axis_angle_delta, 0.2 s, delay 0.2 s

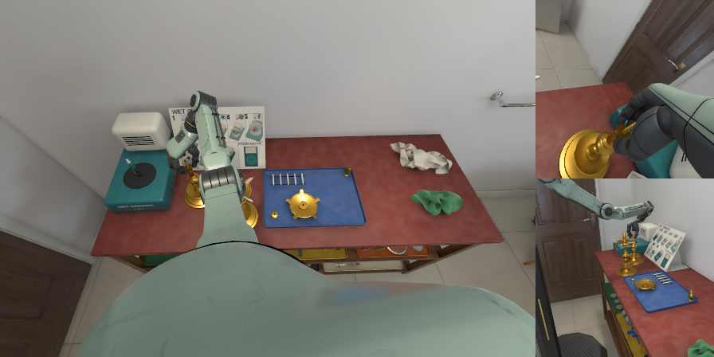R 705 45 213, -1 4 -100, -17 98 4, 24, tips 20 35 148, 31 77 150, 8 78 149, -13 48 79. Base. Head -23 57. Camera 95 -28 939, 50 -22 -84, -40 -92 0

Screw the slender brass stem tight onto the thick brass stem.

position: 0.0 0.0 0.0; rotation: 0.00 0.01 -1.00 15.8; gripper: 0.8; thumb: 0.2 2.1 -0.6; index: -0.1 -1.1 -0.3; middle: -0.1 -1.1 -0.3; ring: 0.0 0.0 -0.6
base: 0.0 0.0 0.0
